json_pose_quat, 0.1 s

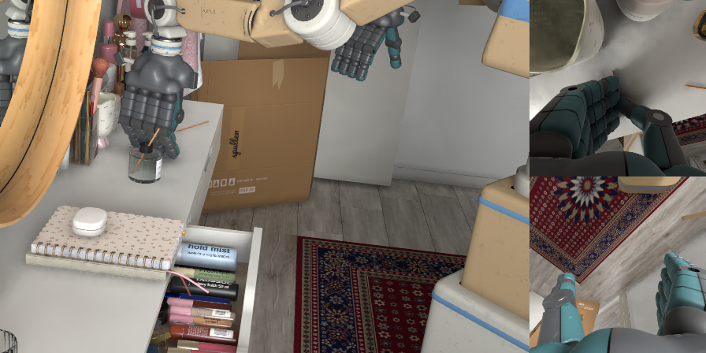R 661 -241 93, 0 0 -100, 0 100 0, 156, tips 0 -96 181, 43 93 184, 14 93 184, -14 93 184, -43 93 184. L 596 477 25, -2 5 -100, 36 -93 -5, 0, tips 0 9 178, 43 -7 183, 14 -7 183, -14 -7 183, -43 -7 183. Camera -623 1373 605, 66 -65 -39, -67 -74 11
{"right": {"position": [0.661, -0.241, 0.093], "rotation": [0.001, 0.000, -1.000, 0.001], "gripper": 0.156, "thumb": [0.000, -0.096, 0.181], "index": [0.043, 0.093, 0.184], "middle": [0.014, 0.093, 0.184], "ring": [-0.014, 0.093, 0.184], "little": [-0.043, 0.093, 0.184]}, "left": {"position": [0.596, 0.477, 0.025], "rotation": [0.027, -0.983, -0.183, 0.006], "gripper": 0.000, "thumb": [0.000, 0.009, 0.178], "index": [0.043, -0.007, 0.183], "middle": [0.014, -0.007, 0.183], "ring": [-0.014, -0.007, 0.183], "little": [-0.043, -0.007, 0.183]}}

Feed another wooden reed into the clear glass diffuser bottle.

{"right": {"position": [0.662, -0.241, 0.093]}, "left": {"position": [0.598, 0.470, 0.023], "rotation": [0.027, -0.995, -0.101, 0.004], "thumb": [0.000, -0.008, 0.170], "index": [0.043, 0.001, 0.179], "middle": [0.014, 0.000, 0.179], "ring": [-0.014, 0.000, 0.179], "little": [-0.043, 0.001, 0.179]}}
